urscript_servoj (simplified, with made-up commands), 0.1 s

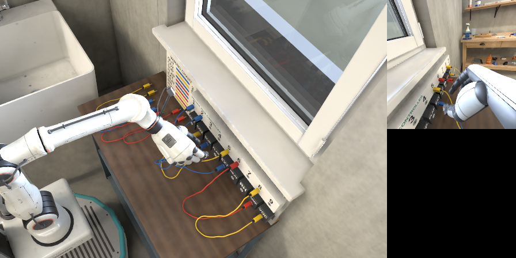R joints 5 -6 98 -63 67 98, 640 -181 222, 63 -4 -77, -6 -100 1, 18, tips 21 39 177, 22 94 178, 9 62 105, -14 57 94, -30 56 85. Torso joints 179. Base. Camera 226 -631 1248, 35 43 -83, 83 -56 7
servoj([0.0876, -0.1118, 1.7134, -1.1017, 1.1725, 1.7137])
rq_move(221)
set_thumb([0.021, 0.039, 0.177])
set_index([0.022, 0.094, 0.178])
set_middle([0.009, 0.062, 0.105])
set_ring([-0.014, 0.057, 0.094])
set_little([-0.030, 0.056, 0.085])
set_torso([0.179])
set_base([0.000, 0.000, 0.0000])

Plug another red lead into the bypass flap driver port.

servoj([-0.0253, -0.1308, 1.7212, -1.1652, 1.2954, 1.7392])
rq_move(219)
set_index([0.021, 0.095, 0.178])
set_ring([-0.014, 0.058, 0.094])
set_base([0.000, 0.000, 0.0006])
